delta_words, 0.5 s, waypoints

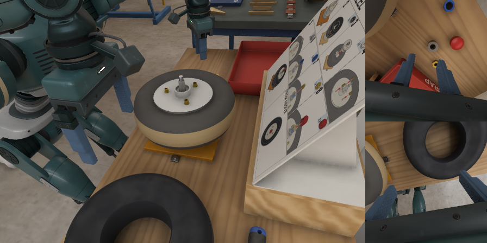R -144 262 302, 1 100 -1, -30 -1 -95, 110. L 22 386 791, 0 100 -1, -26 1 97, 39. Base. Camera 529, -7 65 76, 100 10 0

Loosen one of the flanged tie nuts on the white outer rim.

R down 1 L left 25 up 53 near 175 cw 26 close 21 B500500500
